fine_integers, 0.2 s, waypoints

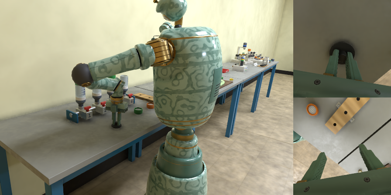R 318 -400 318, 0 0 -100, 74 -68 0, 73. L 327 165 25, 0 0 -100, -98 -19 0, 17. Base. Camera -330 1117 542, 43 -85 -30, -88 -47 5
31780,-39987,31791,-28754,-12649,59,7313,32653,16496,2470,-24233,19985,47,1661,0,0,0

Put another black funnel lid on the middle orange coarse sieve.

31777,-39981,31795,-28753,-12648,60,7313,33213,15914,5182,-24243,19988,37,1062,5,-5,2
